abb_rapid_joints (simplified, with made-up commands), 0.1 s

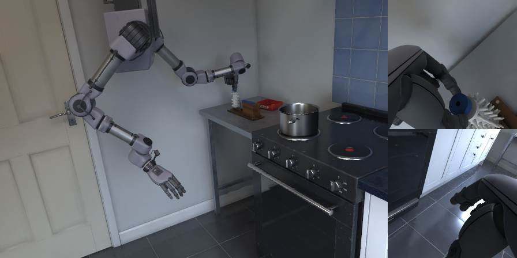R joints -52 6 103 113 24 -65, 116 -286 757, 31 9 -95, 66 -74 15, 96, tips 15 -12 123, 26 105 124, 5 106 125, -16 106 122, -40 102 103. L joints 30 15 67 -24 -103 93, 515 505 1005, -1 0 -100, 27 -96 0, 14, tips 15 -25 124, 22 -65 125, 5 -44 64, -12 -42 56, -27 -39 52. Torso joints 598. Camera 246 -1554 1476, -1 94 -33, 99 -3 -10
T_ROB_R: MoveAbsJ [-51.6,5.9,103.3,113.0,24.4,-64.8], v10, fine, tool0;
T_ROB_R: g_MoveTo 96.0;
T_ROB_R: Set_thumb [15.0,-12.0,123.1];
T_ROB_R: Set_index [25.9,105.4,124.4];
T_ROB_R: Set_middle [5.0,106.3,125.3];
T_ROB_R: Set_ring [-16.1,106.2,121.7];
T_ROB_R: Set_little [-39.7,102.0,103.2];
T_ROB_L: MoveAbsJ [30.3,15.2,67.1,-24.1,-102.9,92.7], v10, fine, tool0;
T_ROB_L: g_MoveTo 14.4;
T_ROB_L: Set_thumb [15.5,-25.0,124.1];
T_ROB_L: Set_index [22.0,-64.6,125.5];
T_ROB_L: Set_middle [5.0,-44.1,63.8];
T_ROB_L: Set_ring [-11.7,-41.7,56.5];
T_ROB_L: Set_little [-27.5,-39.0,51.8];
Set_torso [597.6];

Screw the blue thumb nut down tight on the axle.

T_ROB_R: MoveAbsJ [-51.6,5.9,103.3,112.9,24.4,-64.6], v10, fine, tool0;
T_ROB_L: MoveAbsJ [20.6,18.8,81.6,-17.4,-91.4,70.5], v600, fine, tool0;
T_ROB_L: g_MoveTo 0.0;
T_ROB_L: Set_thumb [16.5,-38.5,121.1];
T_ROB_L: Set_index [21.0,-52.0,121.4];
T_ROB_L: Set_middle [5.0,-44.5,63.6];
T_ROB_L: Set_ring [-11.5,-41.9,56.0];
T_ROB_L: Set_little [-27.5,-40.0,51.0];
